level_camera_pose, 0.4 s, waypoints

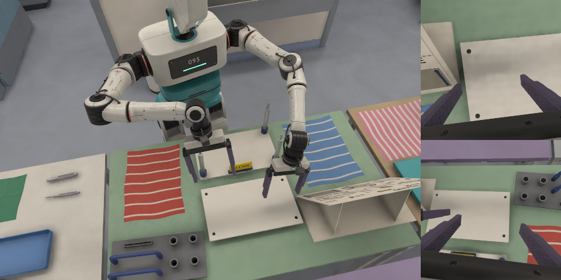R -33 900 492, 18 91 -38, -98 15 -11, 128. L 225 1057 492, -11 95 -28, -97 -16 -18, 128. Base. Camera 1142, -4 81 58, 100 5 0
R492725373518591462402515489128 L556764373489595472403484482128 B500500500

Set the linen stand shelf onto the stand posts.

R495762358522590462403516483128
